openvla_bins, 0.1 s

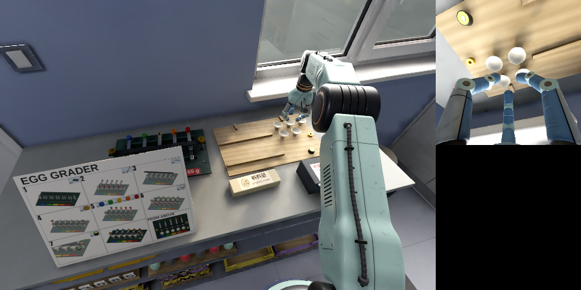R 323 -125 903, 0 61 79, -82 -46 35, 32, tips 0 -24 147, 21 12 147, -21 12 146. Base. Head -15 48. Camera 704, 0 -67 -74

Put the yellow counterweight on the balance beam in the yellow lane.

148 131 128 126 130 129 58 128 128 128 128 128 128 128 128 128 128 128 128 128 128
